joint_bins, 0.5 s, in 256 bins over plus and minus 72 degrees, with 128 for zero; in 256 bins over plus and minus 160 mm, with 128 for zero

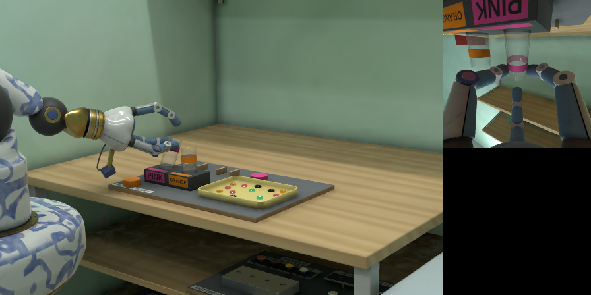R joints -96 66 -63 130 70 -21 -46, 537 150 100, 91 -33 -26, 42 77 48, 34, tips 0 -22 146, 19 12 147, -27 16 147. Torso joints 452. Base. Camera -382 -1025 406, 65 72 -22, 74 -67 -3

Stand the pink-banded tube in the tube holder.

122 135 131 129 140 124 125 35 128 128 128 128 128 128 128 128 128 127 128 128 128
